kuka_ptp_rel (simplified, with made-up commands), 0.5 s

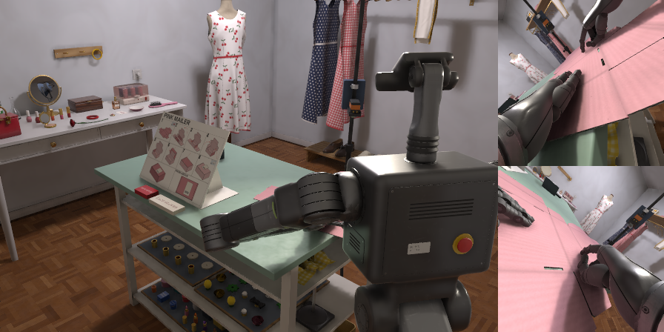R joints 51 51 -70 115 2 -50 70, 534 -160 784, 41 10 -91, 88 21 42, 0, tips 30 79 94, 28 110 121, 5 40 64, -10 38 59, -22 37 54. L joints 52 42 -81 119 1 -50 64, 453 39 751, 31 -18 -93, -79 49 -36, 31, tips 55 -104 75, 27 -145 95, 6 -155 100, -14 -146 96, -40 -123 85. Torso joints 228. Base. Camera -754 510 1516, 91 -15 -37, -17 -99 0

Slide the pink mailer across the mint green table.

R: PTP_REL {A1 -0.52, A2 0.17, A3 0.32, A4 -0.27, A5 -0.55, A6 0.57, A7 0.72}
R: SET_thumb({thumb_x 2.5, thumb_y -0.9, thumb_z 0.2})
L: PTP_REL {A1 0.21, A2 -0.57, A3 -0.11, A4 -0.34, A5 0.23, A6 -0.39, A7 -0.20}
L: GRIP(15.1)
L: SET_index({index_x 0.2, index_y -0.1, index_z -0.8})
L: SET_middle({middle_x -2.0, middle_y 2.2, middle_z 1.4})
L: SET_ring({ring_x -2.1, ring_y 0.8, ring_z 0.9})
SET_base({forward -70.2, left 108.5, turn_left -2.91})
